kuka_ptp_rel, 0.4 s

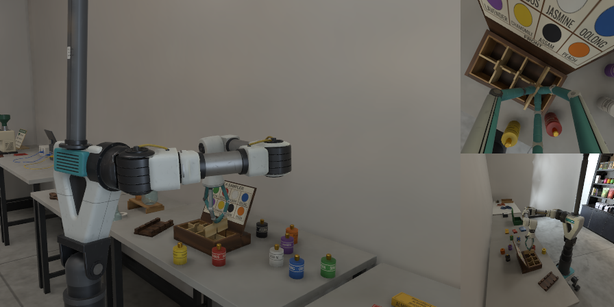R joints 98 43 -93 107 -94 85 -15, 516 -111 114, 14 1 -99, -19 -98 -4, 1, tips 0 -10 199, 5 4 199, -4 4 199. Torso joints 310. Base. Camera -657 -987 610, 81 56 -16, 57 -82 1

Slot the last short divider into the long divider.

PTP_REL {A1 0.60, A2 -0.40, A3 -1.15, A4 -0.50, A5 0.76, A6 -0.61, A7 -0.11}
GRIP(2.4)
